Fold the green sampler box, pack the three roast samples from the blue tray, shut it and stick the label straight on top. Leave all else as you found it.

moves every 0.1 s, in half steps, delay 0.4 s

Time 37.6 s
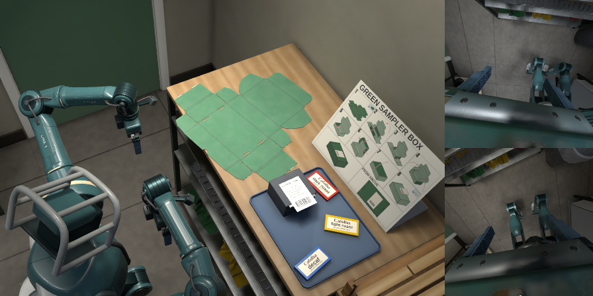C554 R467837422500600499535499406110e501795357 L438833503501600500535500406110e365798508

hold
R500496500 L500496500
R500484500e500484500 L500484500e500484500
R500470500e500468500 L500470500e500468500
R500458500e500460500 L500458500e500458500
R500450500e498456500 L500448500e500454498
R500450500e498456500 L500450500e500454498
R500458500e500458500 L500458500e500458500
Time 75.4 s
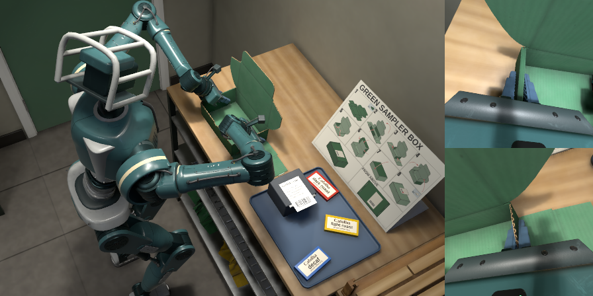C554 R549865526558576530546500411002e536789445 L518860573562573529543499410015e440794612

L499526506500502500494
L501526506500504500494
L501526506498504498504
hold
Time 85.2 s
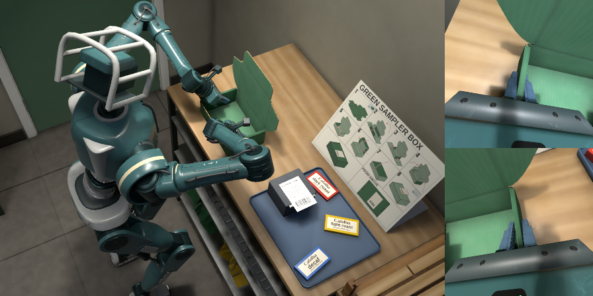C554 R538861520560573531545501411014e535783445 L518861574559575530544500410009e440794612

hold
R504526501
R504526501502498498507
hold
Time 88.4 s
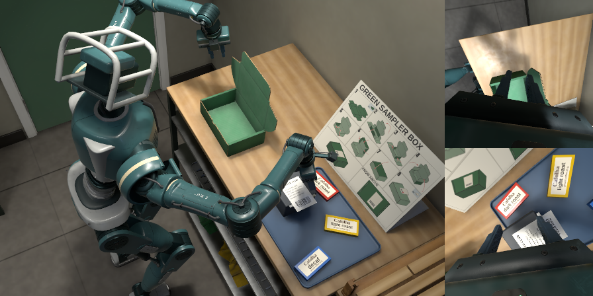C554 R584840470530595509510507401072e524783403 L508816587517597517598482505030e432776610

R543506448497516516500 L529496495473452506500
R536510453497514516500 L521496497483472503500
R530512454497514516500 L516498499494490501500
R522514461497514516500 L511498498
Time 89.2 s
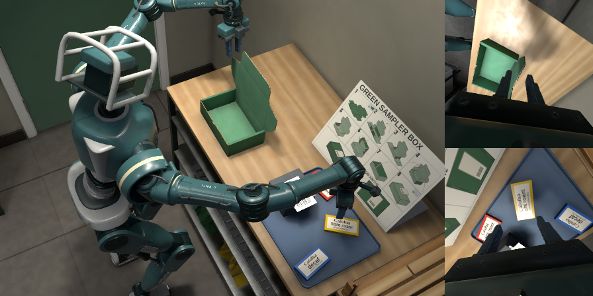C554 R605843444505600501485502401072e531786416 L522812586506599487575504566030e446776603

hold
hold
hold
R499542504
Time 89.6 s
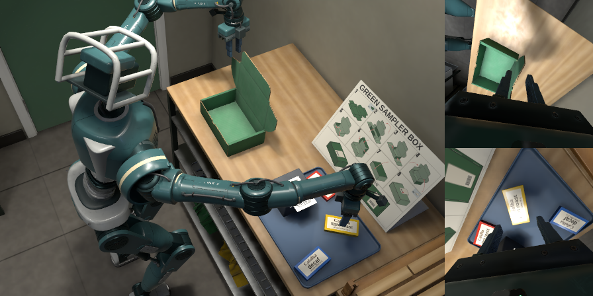C554 R607845440500600501481501402072e534790422 L522812586506599488576504565030e447776603

R497586508
R499604506
R500592502
R500556500
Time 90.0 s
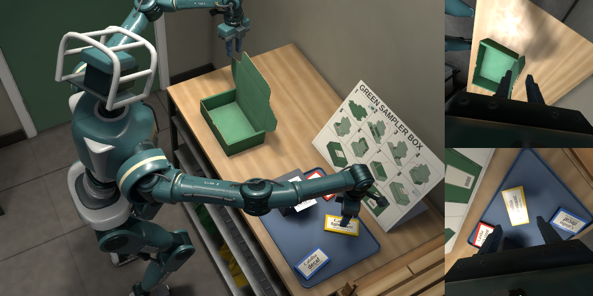C554 R608846440501600500481501402072e534790422 L522812586506599488576503565030e447776603

R500518500
hold
R500498500500502500460
R500500500500502500460
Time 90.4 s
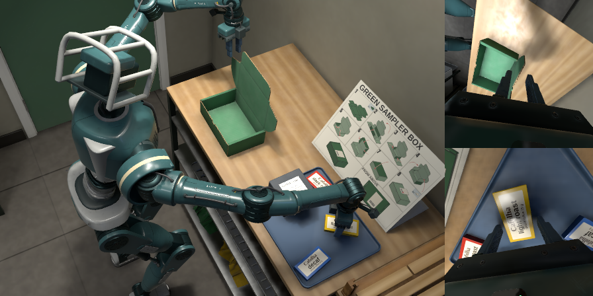C554 R607867440500600500481500402072e535798421 L522812586506599488576503565030e447776603

R500500500500500500460
R500500500500500500460
R500500500500500500490
R500500500500500500490
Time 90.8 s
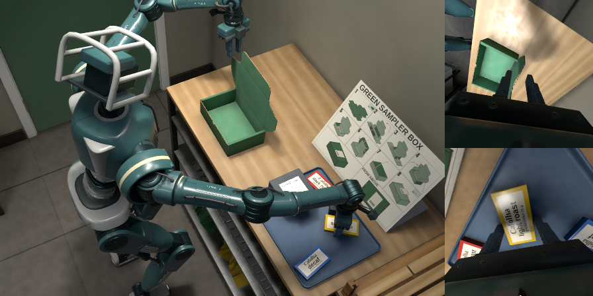C554 R607867441500600500480500402061e535799421 L522812586506599488576503565030e447776603

R500500500500500500490
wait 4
R500460500
R500420500
R498404502e496452501
R491408505
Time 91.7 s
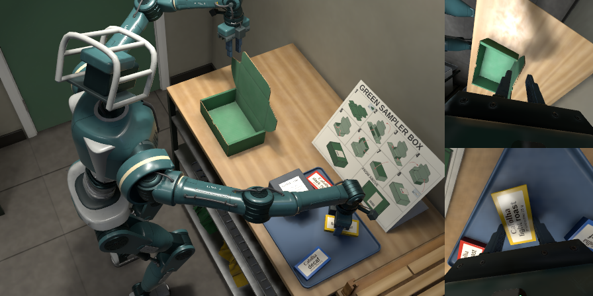C554 R607867441500600500481500402056e535799421 L522812586506599488576503565030e447776603

R472420520
R452438537
R433466552500510502500
R421490562500520502500
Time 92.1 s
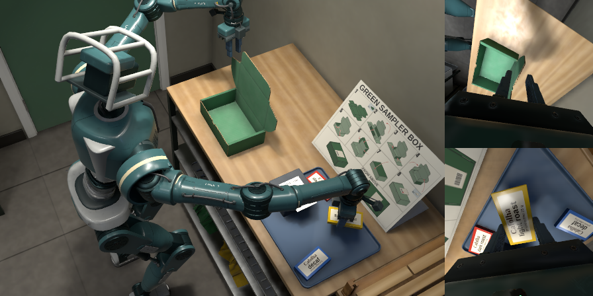C554 R607851441501600500480501402056e534793421 L522812586506599488576503565030e447776603

R417502566500526502500
R415502565502530502500e483482477
R414502567502530500500
R414502569502530500500
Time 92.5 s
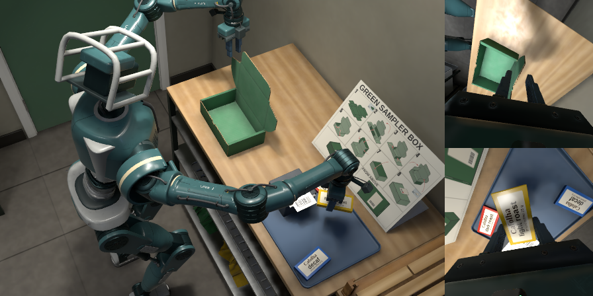C554 R597840448500600500477500403056e530784414 L522812586506599488576503565030e447776603

R414502569502532502500
R414502569502532502500e500480514
R414502569502530502500e501476520
R416502570502530502500
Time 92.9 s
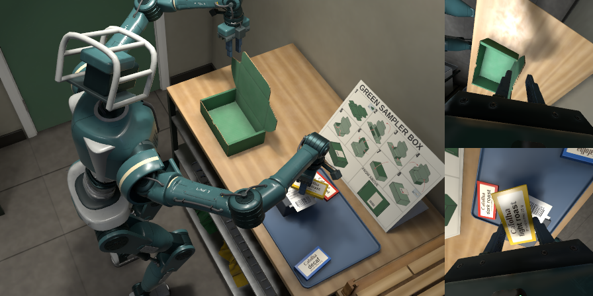C554 R576840464501600499455500411056e526780408 L522812586506599488576504565030e447776603

R421502576500532502500
R430502582500532500500
R439502587502530500500e509472570
R447500591502530500500e507472580
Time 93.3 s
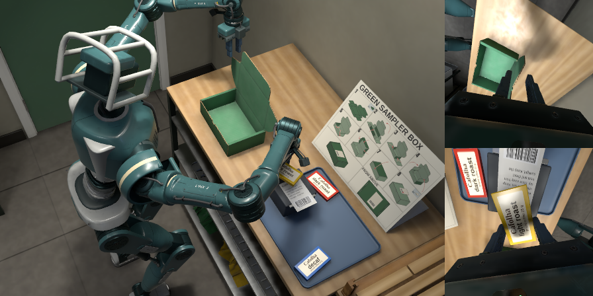C554 R557840479500600500435500424056e526776410 L522812586506599488576503565030e447776603

R451498589502532500500e505476584
R453500590502530502500e501480585
R453500588502518502500
R454500586500506500500
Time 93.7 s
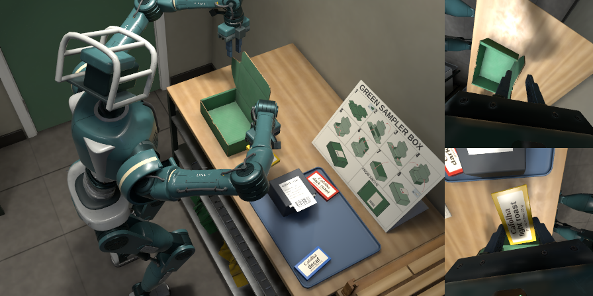C554 R544841495500600500421500439056e528771423 L522812586506599488576503565030e447776603

R456500582
R457500580
R459500577
R462504571
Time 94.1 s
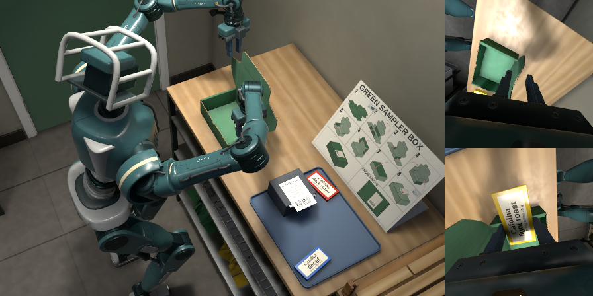C554 R533841514500600500410499456056e528767442 L522812586506599488576503565030e447776603

R468520562
R474536550e487516555
R483552532502500500500e494520538
R492560515e502526525
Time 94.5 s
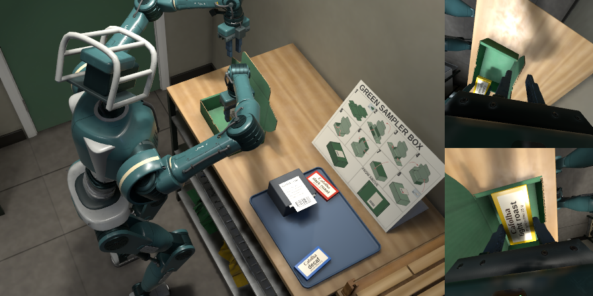C554 R524841532500600499410500456056e526767460 L522812586506599488576503565030e447776603

R499560504e506526515
R500556500
R500550500
R500546500
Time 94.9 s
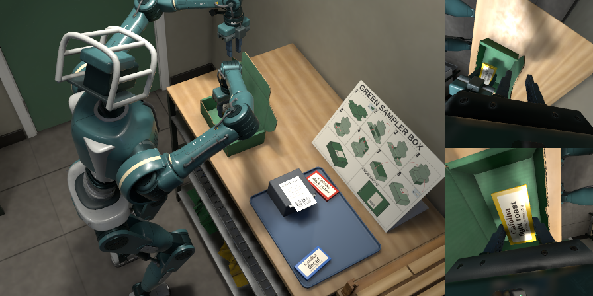C554 R518848543500600500410500456056e523771472 L522812586506599488576503565030e447776603

R502540500
R500532500
R500518500
hold
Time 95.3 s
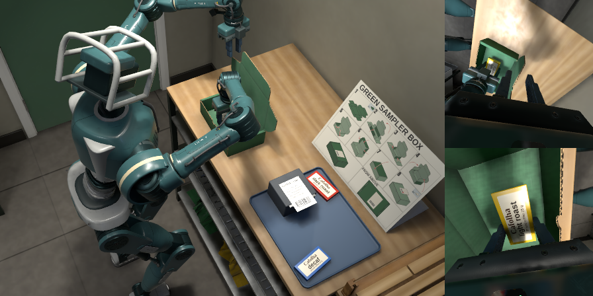C554 R517862544500600500410500456056e525776475 L522812586506599488576503565030e447776603

hold
hold
R500500500500500500516
hold
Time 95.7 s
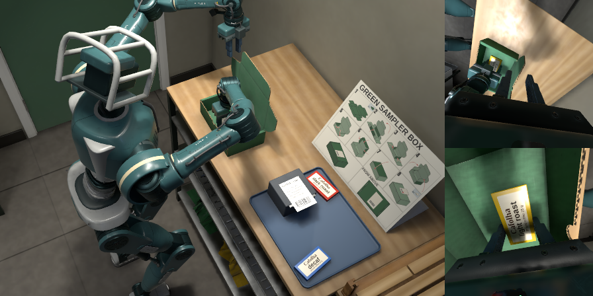C554 R517867544500600500410500456056e525780476 L522812586506599488576503565030e447776603

hold
hold
R500478500
R500442500
R500416500
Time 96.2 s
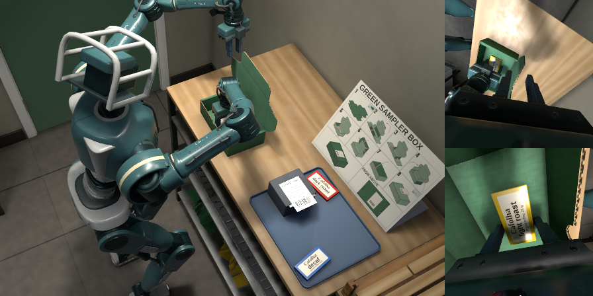C554 R517867544501600500410500456065e525780476 L522812586506599488576503565030e447776603

R498408498
R506412487
R518424464e500460451
R530446440e507466432
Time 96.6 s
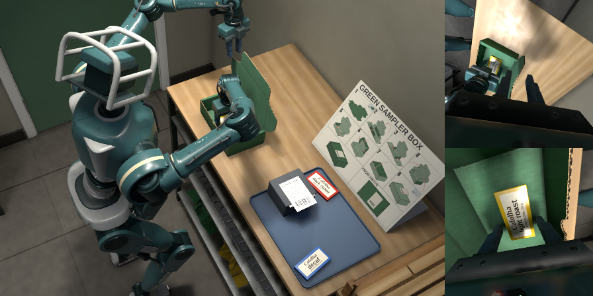C554 R517862544500600500410500456072e525777475 L522812586506599488576504565030e447776603

R541474420e517482418
R547494408e521494408 L500500500
R550502405e515500407
R550502405e511506407
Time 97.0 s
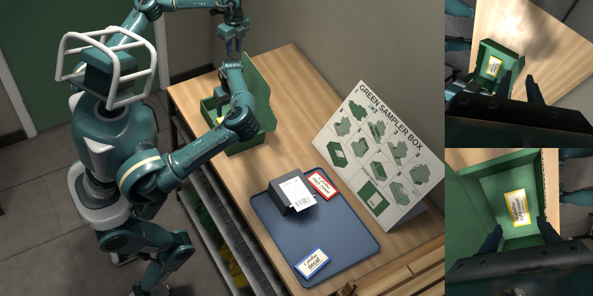C554 R519843540501600500410500456072e524768467 L522812586506599488576504565030e447776603

R548502402e505510406
R550502401500502500500e499512405
R550502403500508500500e495514408
R550500405498516500500e489514415
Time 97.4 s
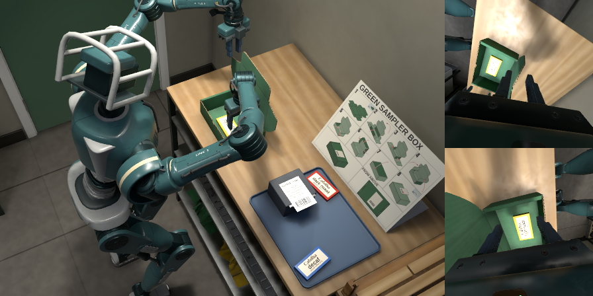C554 R529839521500600500410500456072e527766448 L522812586506599488576503565030e447776603

R548502402498524500500e487522417
R548502404500528500500e487538417
R550502403500532500500e484542421
R550502405498532500500
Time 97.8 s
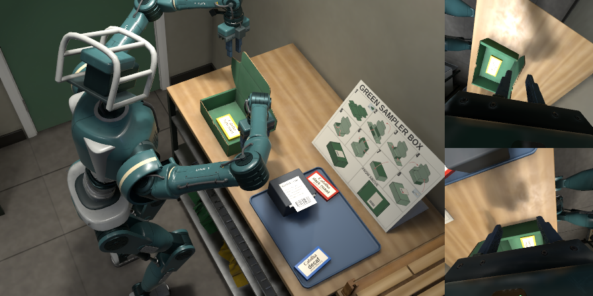C554 R540840500500600501409501459072e527768426 L522812586506599488576503565030e447776603

R547500406498532500500e480540438
R545500408498532500500
R547502408500532502500
R547502412500532500500
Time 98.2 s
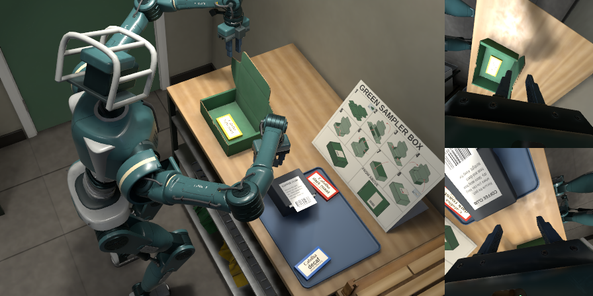C554 R549840481500600501403500475072e524776408 L522812586506599488576503565030e447776603

R542502416498532500500
R539500419498530500500
R541500423500530500500
R538500427500532500500
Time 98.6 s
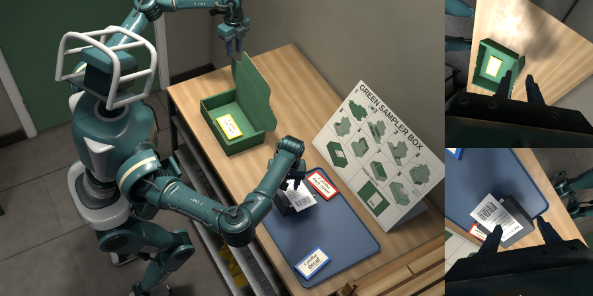C554 R560840460500600500400500499072e519784395 L522812586506599488576503565030e447776603

R536502427498532500500
R533502432498530500500
R532502438500530500500
R530502442500532500500
